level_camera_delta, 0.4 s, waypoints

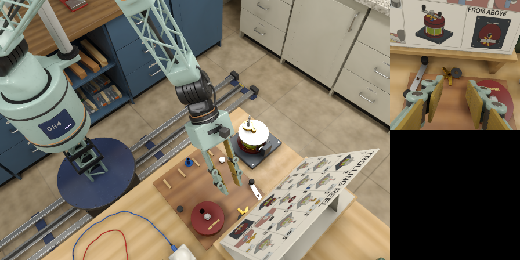R 50 916 389, 29 79 -53, -83 -7 -56, 43. Camera 1056, -6 83 55, 100 7 0

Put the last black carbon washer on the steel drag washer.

R539595419497506489500
